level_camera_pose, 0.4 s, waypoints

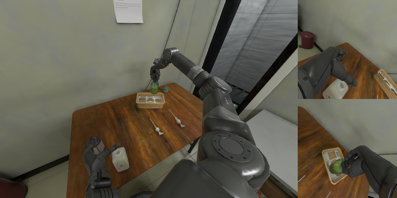R 51 355 676, 0 100 -1, -65 1 76, 23, tips 15 27 125, 21 65 126, 4 63 125, -13 58 122, -28 60 109. L -189 438 221, 15 42 89, 99 0 -17, 96, tips 15 12 123, 22 -106 124, 4 -106 126, -13 -107 121, -28 -102 104. Base. Head -42 38. Camera 673, 1 63 78, 100 -1 0
R513589419500600499435501576023t500500500i500500500m500500500r500500500l500500500 L453609305515542589599500483096t500500500i500500500m500500500r500500500l500500500 B500500500 E500500

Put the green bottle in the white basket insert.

R520605432501600499454501589007t501509498i500496499m500498499 Ll499497498
